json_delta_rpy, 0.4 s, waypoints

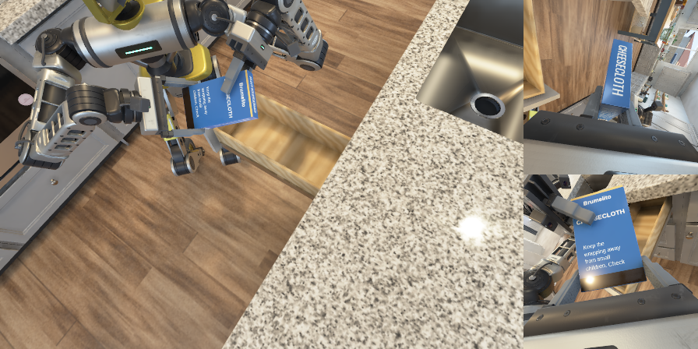R 349 138 1031, -16 83 -54, 92 -8 -39, 100. L 348 231 1063, 58 -64 -50, 35 -36 87, 29. Camera 741 264 1503, -38 -1 -93, 19 98 -9

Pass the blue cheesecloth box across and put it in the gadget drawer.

{"right": {"position": {"x": -0.2, "y": 0.0, "z": 0.4}, "rotation": {"roll": 0.1, "pitch": 0.1, "yaw": 0.1}, "grip": 0.89}, "left": {"position": {"x": 0.1, "y": -0.1, "z": -0.1}, "rotation": {"roll": 0.0, "pitch": -0.1, "yaw": 0.0}, "grip": 0.54}}
